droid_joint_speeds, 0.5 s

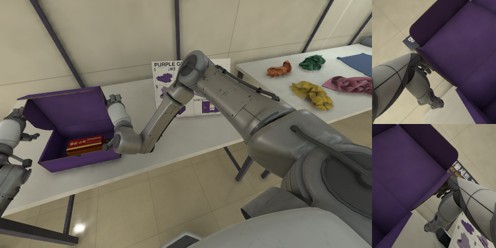R joints 88 25 -121 98 -4 -97 126, 727 -1 940, 81 -17 -56, 58 11 81, 86, tips 10 0 134, 25 101 135, 7 102 135, -12 102 131. L joints 25 42 -23 88 13 -4 23, 798 325 940, 81 -19 -56, -48 35 -81, 86, tips 10 0 134, 25 -102 135, 6 -102 135, -11 -102 132. Torso joints 686. Base. Head -27 46. Camera 127 -35 1386, 61 -32 -72, -46 -89 0

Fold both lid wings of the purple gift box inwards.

[-0.01, 0.20, -0.08, 0.11, -0.12, 0.05, 0.07, 0.17, 0.000, 0.000, 0.000, 0.000, 0.002, 0.002, 0.000, 0.000, 0.000, 0.000, 0.000, 0.000, 0.13, 0.14, -0.14, -0.29, 0.16, 0.25, 0.03, 0.18, 0.000, 0.000, 0.000, 0.001, 0.000, 0.002, 0.000, 0.000, 0.000, 0.000, 0.000, 0.000, 0.008, 0.000, 0.000, 0.000, 0.00, 0.00]
